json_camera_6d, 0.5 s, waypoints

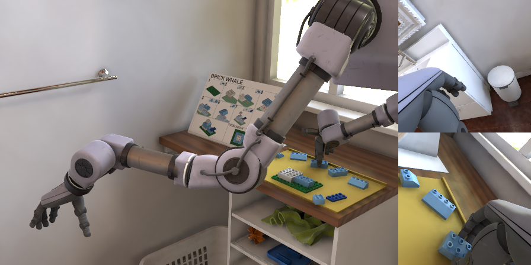R 462 110 1867, 0 94 34, 21 -33 92, 29, tips 15 25 125, 22 69 125, 5 69 126, -11 40 66, -27 37 59. L -316 225 1161, -1 94 34, 89 16 -43, 96, tips 15 12 123, 26 -105 124, 5 -106 125, -16 -106 122, -40 -102 103. Base. Camera 758, 1 -94 -34
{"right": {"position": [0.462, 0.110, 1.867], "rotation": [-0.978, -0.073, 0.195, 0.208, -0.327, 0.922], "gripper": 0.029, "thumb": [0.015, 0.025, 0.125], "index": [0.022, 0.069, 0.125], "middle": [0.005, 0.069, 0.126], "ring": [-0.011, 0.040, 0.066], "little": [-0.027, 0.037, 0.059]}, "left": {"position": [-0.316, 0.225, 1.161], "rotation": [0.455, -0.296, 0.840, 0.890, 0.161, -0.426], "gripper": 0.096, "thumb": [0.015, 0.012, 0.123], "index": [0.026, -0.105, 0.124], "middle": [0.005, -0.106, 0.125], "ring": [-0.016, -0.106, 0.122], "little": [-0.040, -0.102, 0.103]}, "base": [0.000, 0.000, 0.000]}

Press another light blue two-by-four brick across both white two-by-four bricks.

{"right": {"position": [0.438, 0.092, 1.837], "rotation": [-0.939, -0.119, 0.323, 0.344, -0.313, 0.885], "gripper": 0.011, "thumb": [0.018, 0.059, 0.112], "index": [0.021, 0.052, 0.120], "middle": [0.005, 0.053, 0.119], "ring": [-0.011, 0.040, 0.061], "little": [-0.027, 0.037, 0.056]}, "left": {"position": [-0.316, 0.225, 1.161], "rotation": [0.455, -0.295, 0.840, 0.890, 0.161, -0.426], "gripper": 0.096, "thumb": [0.015, 0.012, 0.123], "index": [0.026, -0.105, 0.124], "middle": [0.005, -0.106, 0.125], "ring": [-0.016, -0.106, 0.122], "little": [-0.040, -0.102, 0.103]}, "base": [0.000, 0.000, 0.000]}
